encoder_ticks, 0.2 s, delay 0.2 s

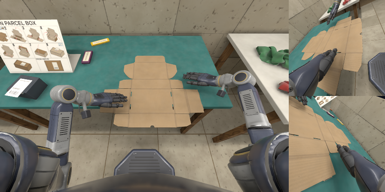R joints 72 46 -68 80 78 -69 -54, 513 -313 792, 10 11 -99, 70 70 15, 29, tips 55 104 74, 27 144 96, 4 153 103, -18 145 97, -39 121 88. L joints 84 22 -78 116 53 -97 -36, 357 181 808, -13 -3 -99, -61 79 6, 30, tips 56 -104 74, 27 -144 97, 4 -155 101, -18 -145 97, -39 -121 88. Torso joints 520. Base. Head 0 58. Camera 101 0 1366, 53 0 -85, 0 -100 0
2869,2568,1270,2957,2937,1263,1432,29,55,104,74,27,144,96,4,153,103,-18,145,97,-39,121,88,3003,2294,1160,3367,2649,945,1640,30,56,-104,74,27,-144,97,4,-155,101,-18,-145,97,-39,-121,88,520,0,0,2048,2048,2707

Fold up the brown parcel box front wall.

2795,2519,1361,2769,3103,1321,1169,28,55,104,74,27,144,96,4,153,102,-18,144,98,-40,123,85,3259,2356,891,3364,2823,1026,1463,30,55,-104,74,27,-144,97,4,-154,102,-18,-144,98,-40,-123,85,520,0,0,2048,2046,2707
